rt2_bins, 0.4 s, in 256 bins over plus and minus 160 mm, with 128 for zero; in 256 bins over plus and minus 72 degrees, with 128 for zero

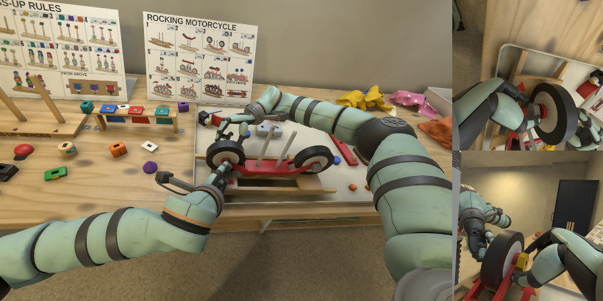R 534 -219 98, -56 53 -64, 32 85 43, 23, tips 12 14 104, 13 64 106, 5 37 62. L 472 -191 93, 69 -72 7, 3 12 99, 8, tips 13 -25 104, 13 -54 105, 6 -37 52. Base. Head -25 31. Camera 236 -39 455, 58 -36 -73, -40 -91 13

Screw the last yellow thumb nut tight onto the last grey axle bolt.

0 128 128 127 128 129 128 211 128 132 128 128 121 128 128 128 128 128 128 128 128 128 128 255 128 128 128 128 128 128 128 128 128 128 128 128 128 128
